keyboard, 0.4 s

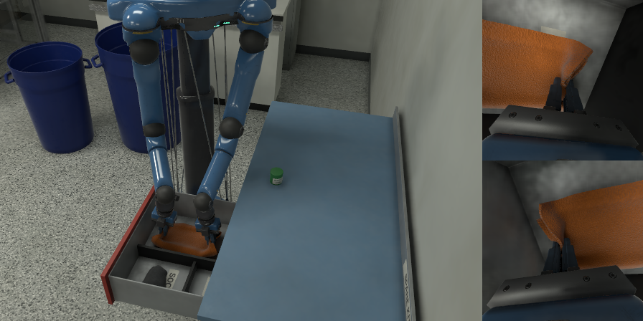R -299 1424 1274, -12 99 3, 96 13 -23, 8. L -92 1424 1224, 13 99 -3, 96 -13 -23, 11. Base. Camera 1458, 1 63 78, 100 -2 0

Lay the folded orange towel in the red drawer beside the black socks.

R> a1 f3 x2 L> f3 s1 x4
